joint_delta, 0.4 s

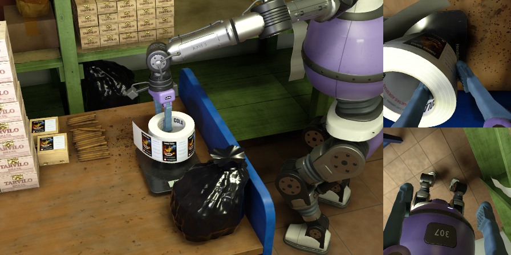R joints 102 6 -77 97 -76 102 -87, 375 36 297, 0 0 -100, 0 -100 0, 100. L joints -47 106 15 54 114 -74 25, 363 767 108, -9 6 -99, 82 -57 -11, 27. Torso joints 204. Camera -321 1921 1044, 37 -73 -58, -89 -46 1

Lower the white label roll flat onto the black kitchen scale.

R500501500502500500500500 L491499499495499506497473
